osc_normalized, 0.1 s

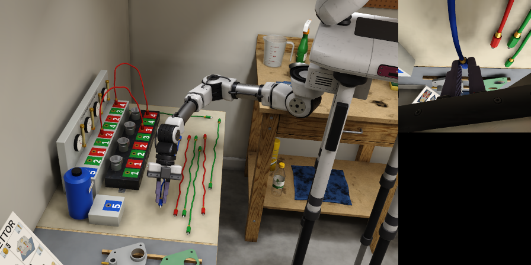R 614 423 60, -11 54 -84, -89 -42 -15, 12. Base. Camera 166 1473 1087, 25 -80 -55, -94 -33 5

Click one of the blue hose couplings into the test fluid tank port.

[0.024, 0.016, 0.030, -0.046, -0.075, 0.071, 1.00, 0.000, 0.000, 0.000]
